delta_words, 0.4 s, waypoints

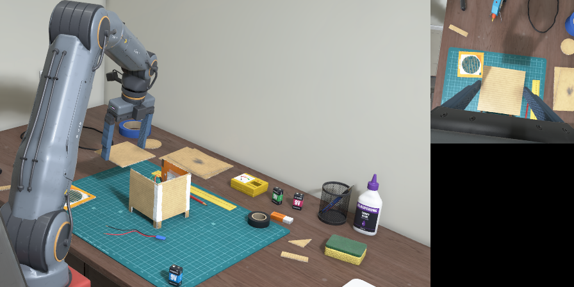R -194 802 1793, -14 98 14, 69 -1 72, 119. Camera 937, 3 39 92, 100 -8 0

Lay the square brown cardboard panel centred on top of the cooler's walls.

R right 47 up 49 near 48 tipaway 0 close 4
